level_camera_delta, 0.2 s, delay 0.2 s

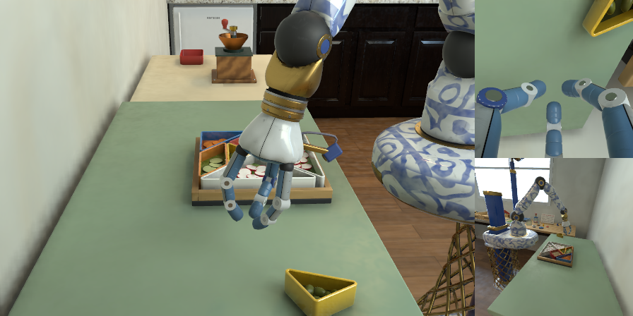R 22 361 571, -26 95 -17, -37 -25 -90, 21, tips 0 -19 146, 16 10 146, -16 9 147. Base. Camera 459, 0 43 90, 100 -1 0

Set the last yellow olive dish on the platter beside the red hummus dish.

R577514436505487479501t500500500i500500500m500500500 B500500500
